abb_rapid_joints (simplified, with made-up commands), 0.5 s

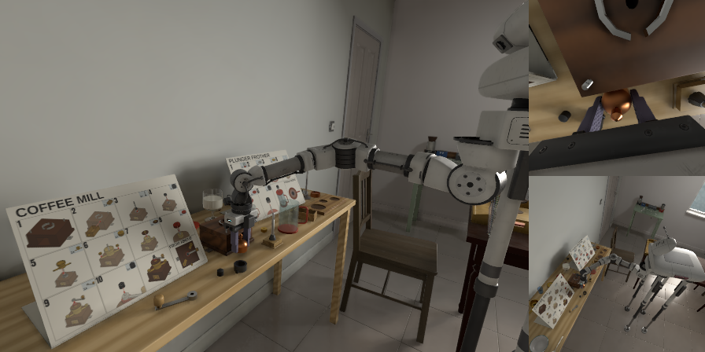R joints 24 95 -108 69 -78 75 55, 861 101 36, 0 1 -100, -21 -98 -1, 47. Torso joints 642. Base. Camera 446 849 490, 40 -88 -24, -91 -42 3
MoveAbsJ [24.0,95.2,-107.9,69.4,-77.8,74.8,55.3], v10, fine, tool0;
g_MoveTo 46.8;
Set_torso [642.1];
Set_base [0.0,0.0,0.0];

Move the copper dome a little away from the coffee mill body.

MoveAbsJ [20.0,94.7,-107.9,67.2,-77.8,75.1,57.3], v80, fine, tool0;
g_MoveTo 42.6;
